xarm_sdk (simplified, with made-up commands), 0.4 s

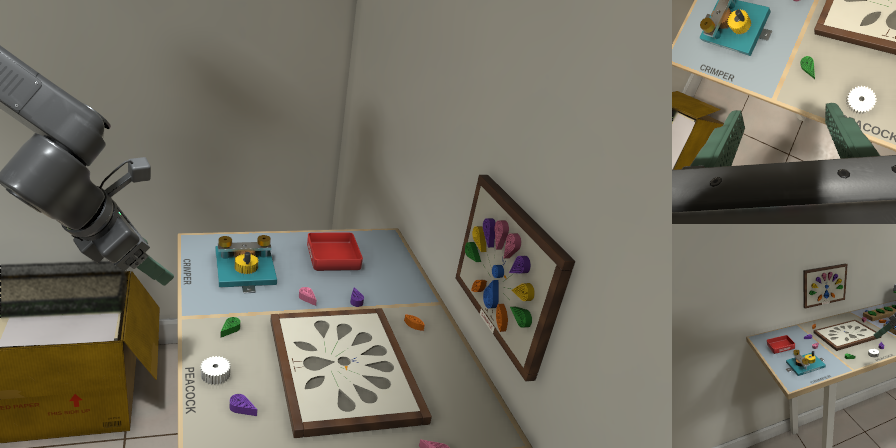R 505 66 172, 38 51 -77, 67 -72 -15, 75. Camera 771 -696 680, 0 88 -48, 99 5 10
arm.set_servo_cartesian([505.1, 66.2, 171.7, -169.0, -38.0, 36.0])
arm.set_gripper_position(580)

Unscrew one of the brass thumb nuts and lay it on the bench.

arm.set_servo_cartesian([537.9, 164.6, 160.2, -173.4, -36.4, 47.7])
